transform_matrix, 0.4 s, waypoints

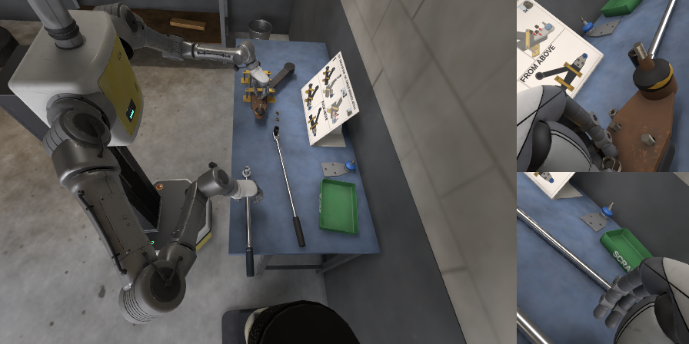R 486 -226 146, 0 0 -100, 99 17 0, 43, tips 14 21 134, 25 81 135, 7 80 136, -11 81 131. L 595 386 96, -1 0 -100, -80 59 1, 8, tips 17 -38 134, 26 -65 136, 6 -60 134, -10 -43 66. Base. Camera 442 -614 1025, 10 49 -87, 99 -8 7
right matrix: -0.171 0.985 0.000 0.486 0.985 0.171 0.001 -0.226 0.001 0.000 -1.000 0.146; gripper: 0.043; thumb: 0.014 0.021 0.134; index: 0.025 0.081 0.135; middle: 0.007 0.080 0.136; ring: -0.011 0.081 0.131
left matrix: -0.595 -0.804 -0.012 0.595 -0.804 0.595 0.002 0.386 0.006 0.011 -1.000 0.096; gripper: 0.008; thumb: 0.017 -0.038 0.134; index: 0.026 -0.065 0.136; middle: 0.006 -0.060 0.134; ring: -0.010 -0.043 0.066
base: 0.000 0.000 0.000

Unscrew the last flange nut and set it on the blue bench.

right matrix: -0.171 0.985 0.001 0.486 0.985 0.171 0.001 -0.226 0.001 0.001 -1.000 0.145; thumb: 0.014 0.020 0.135
left matrix: 0.295 -0.956 -0.004 0.594 -0.956 -0.295 0.002 0.382 -0.003 0.003 -1.000 0.095; gripper: 0.000; thumb: 0.018 -0.050 0.130; index: 0.025 -0.057 0.133; middle: 0.006 -0.056 0.132; ring: -0.010 -0.044 0.062
base: 0.000 0.000 0.001
